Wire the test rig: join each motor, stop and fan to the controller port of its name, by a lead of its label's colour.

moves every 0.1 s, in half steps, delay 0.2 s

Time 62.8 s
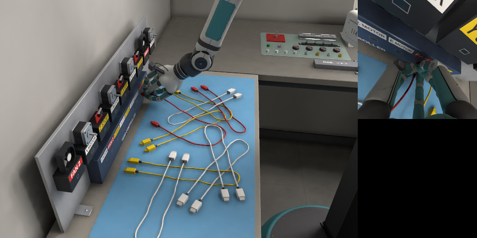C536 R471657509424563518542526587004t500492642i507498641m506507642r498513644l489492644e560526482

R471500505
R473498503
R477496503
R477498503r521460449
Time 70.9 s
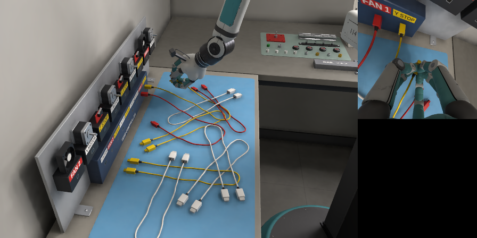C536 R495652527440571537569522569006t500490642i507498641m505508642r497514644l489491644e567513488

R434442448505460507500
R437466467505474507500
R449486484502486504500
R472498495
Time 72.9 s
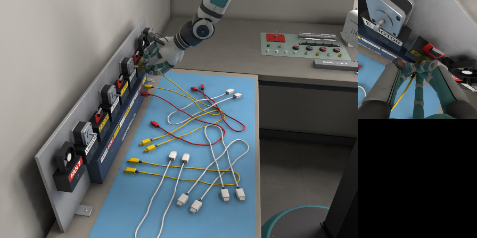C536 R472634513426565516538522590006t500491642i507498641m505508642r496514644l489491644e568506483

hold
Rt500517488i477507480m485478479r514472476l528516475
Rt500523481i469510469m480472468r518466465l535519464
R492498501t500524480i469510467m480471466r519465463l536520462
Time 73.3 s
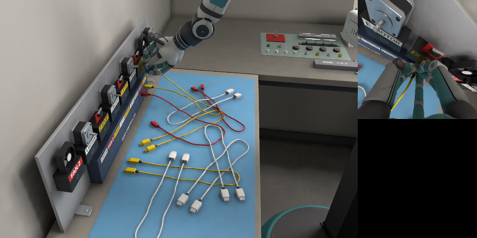C536 R472634513426566516538522590006t500491642i507498641m505508642r496514644l489491644e568507483

R488498501i469510467l536520461
R482498502
R475498503
R470498503i469509468
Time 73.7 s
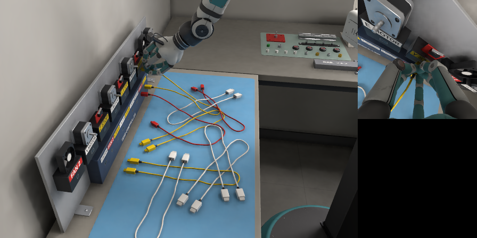C536 R471634514426566516539522590005t500492641i506499640m505508642r497513643l489491644e567507483

R476498501m480471466
R480496502
hold
R480498502
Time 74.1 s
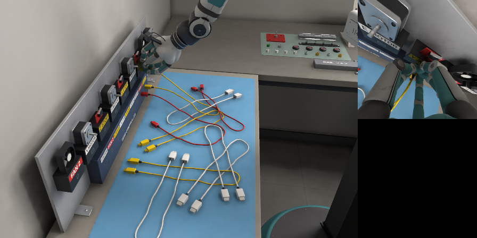C536 R470634514427566516539521590005t500492641i506499640m505508642r497513643l489491644e567508483

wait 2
R488498501t500519485i474508475m483475473r516469470l532518469
R498498500t500514490i480506483m486479481r512474479l526516478
R500498500t500509494i486504490m490485488r508480486l520513485
R502498498502500504500t500506496i489503492m492488491r506483489l516512488
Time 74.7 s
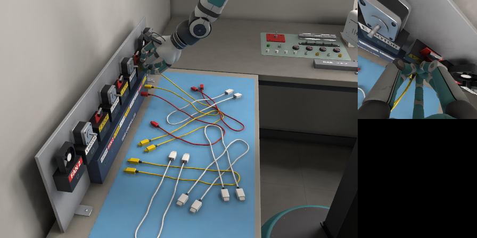C536 R470634514426566516539522590005t500492641i506499640m505508642r497513643l489491644e567508483

R502498498502500514500t500504497i491502494m494491493r504485491l513511490
R502500498503500525500t500504498i493502496m495492495r503486493l512510492
R504502500505500531500t500503498i494502496m496493495r503487493l510509493
R504502500506500533500i495502497m496494496r504489494l510507494
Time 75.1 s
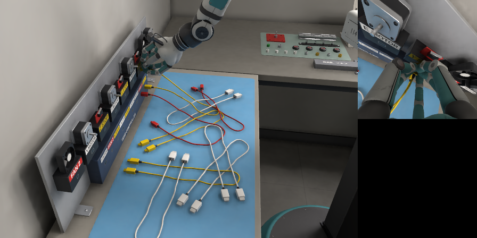C536 R470633514422560517537523590007t500490642i507498642m505508642r496514644l489491644e567508483

R506500499505500531500t500499500i500500499m499498498r501493496l505506496
R510496499503500525500t500492502i509497502m505506502r495501500l496502500
R512494499502500516500t500487503i515496504m508512503r491506502l489500501
R516494498t500493503i509498504m505507503r494502502l494502501
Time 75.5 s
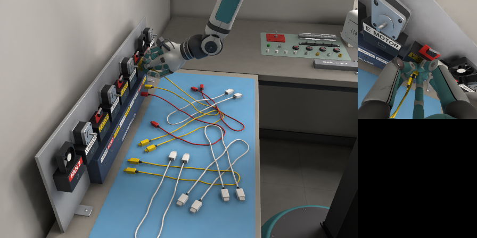C536 R471633514410540519531528591012t500487644i510496642m507509643r495516644l487490645e565515486

R523492495t500495502i508498503m504506503r492503503l492502502
R527488493t500497501i505498501m503504501r495502501l495502501
R536478482500500496500t500494500i507498500m504506500r495504500l493500500
R543476463499502490500t500495500i505498500
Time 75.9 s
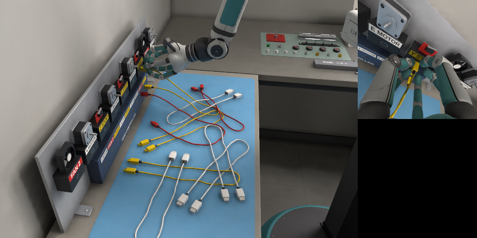C536 R474632513409537519530528591029t500478647i521493646m513518646r487519647l479492646e565514486

R533498425498508480500l497499500
R518532395497514470500
R503560386494520465500
R494576393490524465500
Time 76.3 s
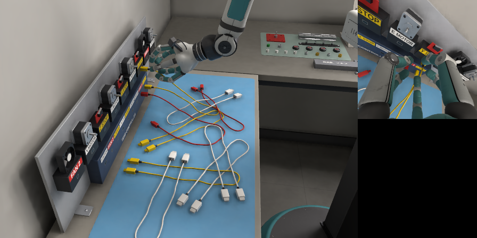C536 R481631502415547522537525589040t500472647i526491646m516523646r483522646l473492646e567506480

R490580410485522470500
R492576431486518478500
R495564459489510487500
R498550480495504493500
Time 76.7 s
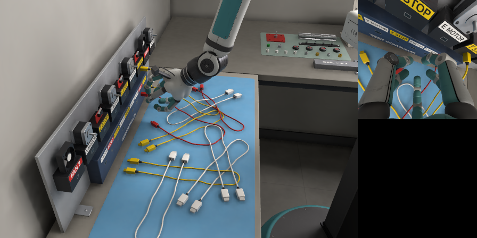C536 R480648481432567529556521580040t500472647i526491646m517523646r483522647l473492646e561510461

R501526494498502496500
R502508500
hold
hold
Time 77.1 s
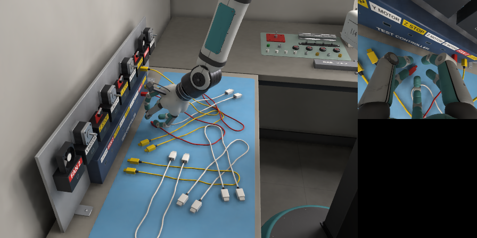C536 R479657476437572529560521577040t500472647i526491646m517523646r483522647l473492646e557518456

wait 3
R500498502
hold
R502498502
hold
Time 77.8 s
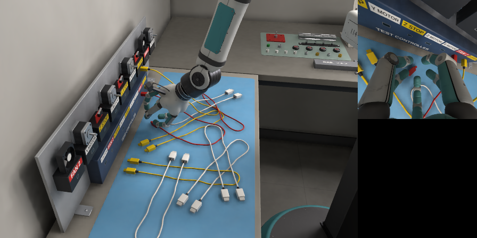C536 R479657476437572529560521578040t500472647i526491646m517523646r483522647l473492646e557518456

R502498500500502502500
R502502500500512502500
R502504500498524500500
R502506500500530500500
R502506500500530500500
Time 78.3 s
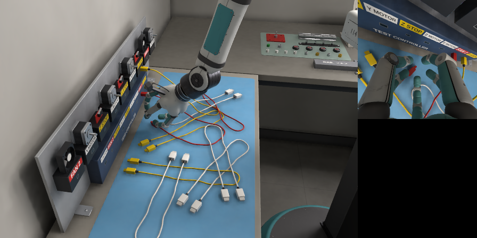C536 R479658477438572533564521574040t500472647i526491646m517523646r483522647l473492646e557519455

R504506500500530500500
R502506500500528500500
R502514500500518500500
R502518500
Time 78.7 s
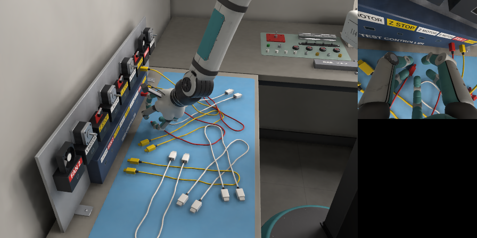C536 R479660477447572545579522557040t500472647i526491646m517523646r483522647l473492646e556522450

R504520502
R502516502t500502500i499501500m500499500r501499500l501500500
R502512500t500505500i496502500m498497500r503496500l504501500
R504508498t500509500i492503500m496494500r504494500l507502500
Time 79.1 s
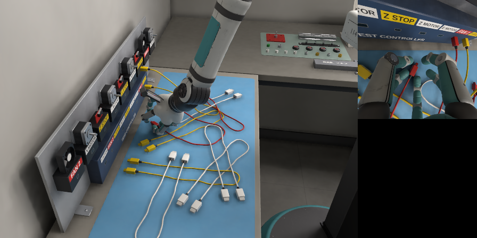C536 R479664477450572548582522553040t500472647i526491646m517523646r483522646l473492646e555526449

R504508500t500510500i490503500m494492501r505492501l508504501
R504506500t500505500i490503500m493491501r504492501l509504501
R504504500t500505500i495501500m497496500r497501501l497501501
R504504500i496501500m497496499
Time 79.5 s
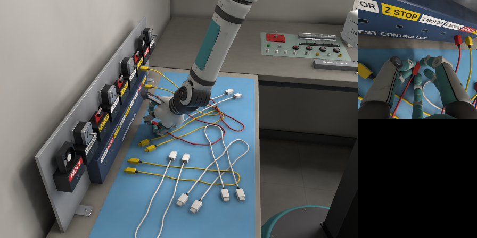C536 R480665476450572548582522553023t500482647i519494647m513517647r491517647l482492646e555528448

R504506500t500503498i496501497m497495497r501493497l504505497
R506506499t500509494i487504491m491488491r507485492l514508492
Rt500516489i478507483m486480483r513477484l523512485
Rt500518488i475508481m484479480r515473479l527514480
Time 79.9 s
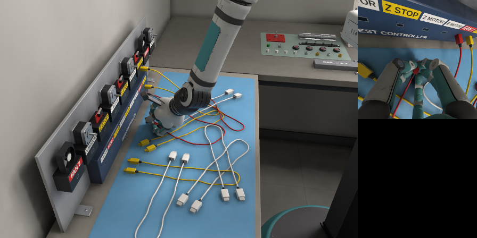C536 R480666476450572548582522553013t500486646i513496645m508511646r494515645l485491645e554528448

R504496502t500513492i482507487m488484487r511477484l521513485
R504490502t500512492i482506487m488484486r510477484l521513484
R502482502t500513491i482506486m488484485r510477482l522513483
R500474502i481507486m488483485r511476482
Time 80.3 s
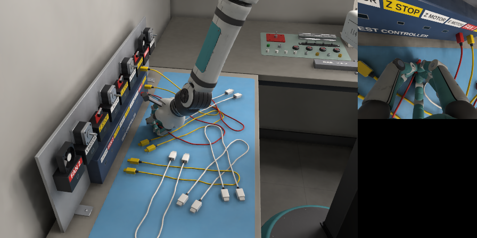C536 R481666476450572548582522553006t500490643i508497642m505507643r497513645l489491644e554528448

R500470500t500514491i481507485m487483484r511476481l523514482
R502472500i480507485r511475481
R502480500t500514490i480507484m487482483r511475480l524514481
Rt500515490i479507484m486482483r512474480
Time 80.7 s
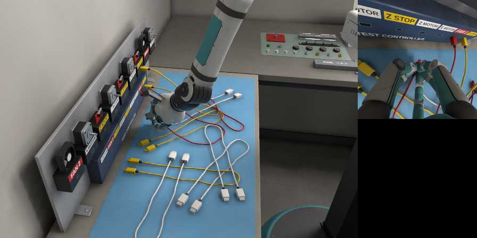C536 R480661476450572548582522553005t500490643i508497642m505507643r497513645l489491644e555524448

Ri479507483m486481482l524515480
hold
R504494504
R509466513502496500500
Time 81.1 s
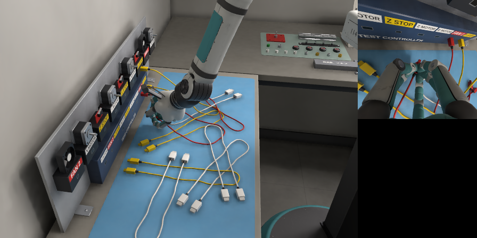C536 R481660476450572548582522553005t500490643i508497642m505507643r497513645l489491644e556522448

R515436528502490502500r511474479
R530420558502482504500
R542422585502476504500
R543438598500474504500
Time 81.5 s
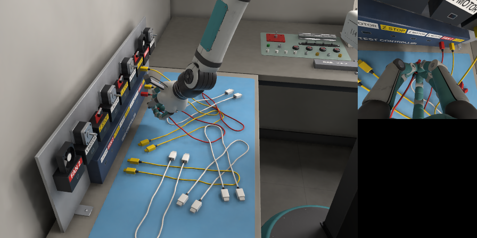C536 R484648482445570545577522559005t500490643i508497642m505507643r497513645l489491644e560511453

R539454595498472502500
R532466592498474502500
R526472592498476504500
R517476595498476504500
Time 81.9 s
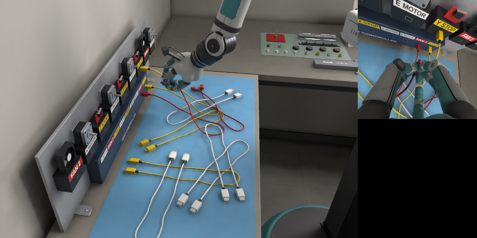C536 R491638500437570534565524572005t500491643i508497642m505507643r497513645l489491644e566501467

R504480603500474504500
R490484606503474506500
R465492593507476507500
R443498572509480507500
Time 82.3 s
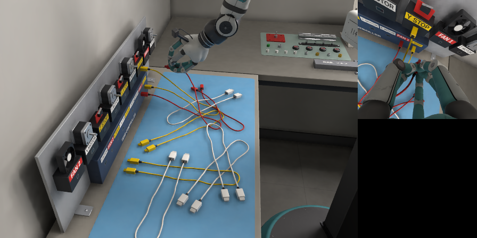C536 R493634521430568522551526582005t500491643i508497642m505507643r497513645l489491644e574498485

R439502543507486505500
R449502520r510473479
R473500507502498502500
R492496499
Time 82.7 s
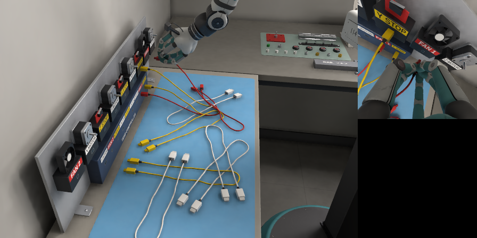C536 R481634535425564516539524589005t500491643i508497642m505507643r497513645l489491644e575506495

R502496498
hold
hold
hold
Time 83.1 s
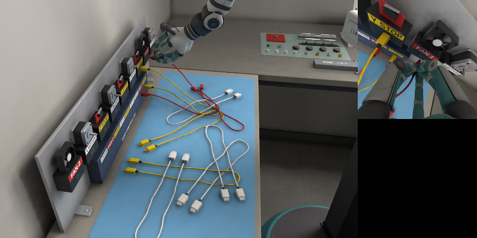C536 R479634535424564516539524589005t500491643i508497642m505507643r497513645l489491644e573508496

R502498496
R503498494
hold
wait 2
R496496500500498500500
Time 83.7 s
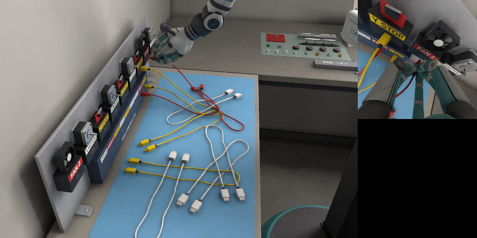C536 R479634535424564516539524589005t500491643i508497642m505507643r497513645l489491644e573508495

R492496501
R490496501
R492496501
R494496499
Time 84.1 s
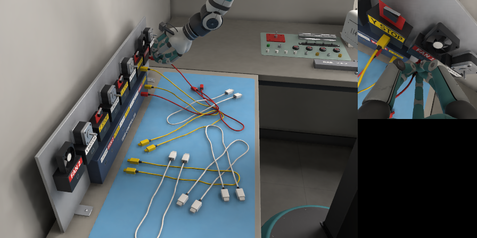C536 R478634535424564515538524589005t500491643i508497642m505507643r497513645l489491644e573509495

R496498500498500500500
R494498501
R492498501r513475479l524514480
hold
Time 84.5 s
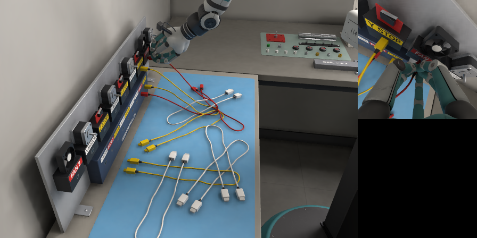C536 R476634535425564515538524589005t500491643i508497642m505507643r496513645l489491644e573509495

hold
R494498499t500518486i474509477m483477476r515470473l529516474
Rt500529474i463512458m477468457r522461453l540521454
R488498501t500530471i462513454m476467453r523460448l541522450
R482498502m476467452l541522449
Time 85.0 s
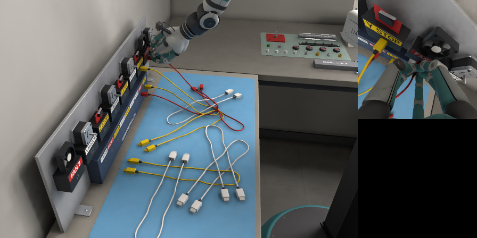C536 R475634535425564515538524589004t500491643i507498642m505507642r497513644l489491644e572510495

R476498501
R471498503
R476498501
R480494502m476466453
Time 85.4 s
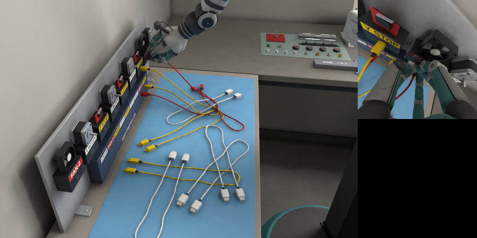C536 R474634536425564515538524589003t500493641i506499641m505507642r497512644l490491644e572511495

R480496502t500528473
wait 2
R488498501t500525478i466510463m478469461r521463457l538520458
R496498500t500521483i471509471m481473469r518467465l534518466
R500498498t500516488i476507479m484477477r515471474l528516475
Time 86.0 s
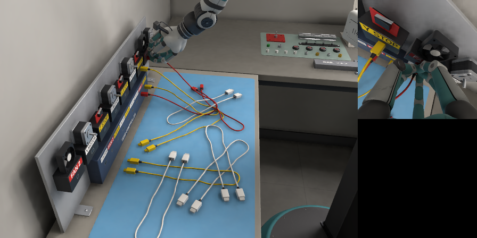C536 R474634535425565515539524589003t500493641i506499641m505507642r497512644l490491644e572511495

R502498498502498504500t500511493i482505487m488483485r511476482l522514483
R502498498503498512500t500506496i488503492m492488491r507482488l516511489
R502500498503500523500t500505497i490503494m493491493r505484490l513510491
R502500498505500529500t500504498i492503495m495493495r504486492l511509493
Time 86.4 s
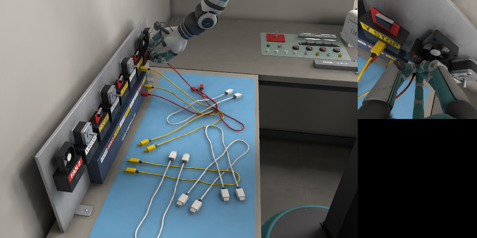C536 R474634535424564515538524589004t500492642i507498642m505507642r497513644l489491644e572511495

R504500498505500531500t500503498i495502497m496495497r503490495l508506495
R506500499505500529500t500501499i498501499m499498499r501496498l503502498
R508496497503500525500t500500499i499500500m500500499r500499500l501500500
R512494497502500516500i500500499m500500499r500500499l500500499
